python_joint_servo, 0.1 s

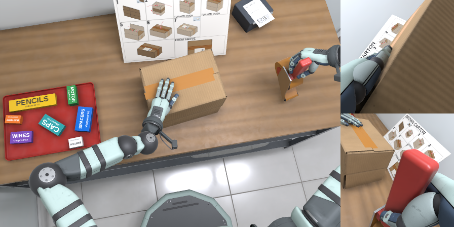R joints 128 49 18 56 4 -72 -62, 541 -414 267, -26 32 -91, 81 59 -2, 15, tips 14 26 104, 19 52 105, 3 54 105, -10 48 102. L joints 89 34 69 113 12 50 -71, 545 14 146, 40 -18 -90, -81 39 -43, 25, tips 46 -87 63, 22 -120 82, 3 -129 86, -15 -121 82. Torso joints 782. Base. Camera 231 59 1222, 25 -5 -97, -18 -98 1
right.servo_j([2.232, 0.862, 0.307, 0.974, 0.074, -1.256, -1.082])
right.gripper.move(0.015)
right.move_thumb(0.014, 0.026, 0.104)
right.move_index(0.019, 0.052, 0.105)
right.move_middle(0.003, 0.054, 0.105)
right.move_ring(-0.010, 0.048, 0.102)
left.servo_j([1.548, 0.599, 1.211, 1.966, 0.215, 0.867, -1.243])
left.gripper.move(0.025)
left.move_thumb(0.046, -0.087, 0.063)
left.move_index(0.022, -0.120, 0.082)
left.move_middle(0.003, -0.129, 0.086)
left.move_ring(-0.015, -0.121, 0.082)
torso.move(0.782)
base.move(0.000, 0.000, 0.000)

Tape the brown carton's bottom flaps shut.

right.servo_j([2.237, 0.917, 0.380, 1.003, 0.162, -1.139, -0.913])
right.gripper.move(0.000)
right.move_thumb(0.014, 0.052, 0.092)
right.move_index(0.017, 0.037, 0.099)
right.move_middle(0.004, 0.041, 0.100)
right.move_ring(-0.010, 0.046, 0.101)
left.servo_j([1.541, 0.589, 1.219, 1.944, 0.279, 0.839, -1.206])
left.gripper.move(0.010)
left.move_thumb(0.047, -0.087, 0.063)
left.move_index(0.022, -0.115, 0.087)
left.move_middle(0.004, -0.122, 0.093)
left.move_ring(-0.015, -0.117, 0.087)
